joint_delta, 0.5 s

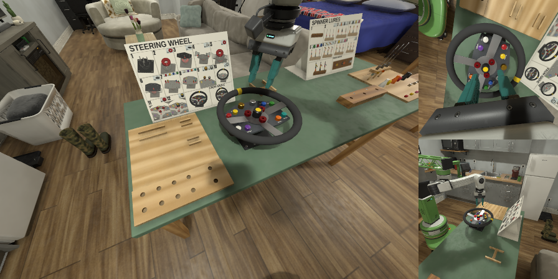R joints 63 100 -76 112 105 -99 112, 807 -117 236, 0 0 -100, 87 50 0, 41. Torso joints 379. Base. Camera 512 166 438, 58 -24 -78, -39 -92 0

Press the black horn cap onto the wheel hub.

done
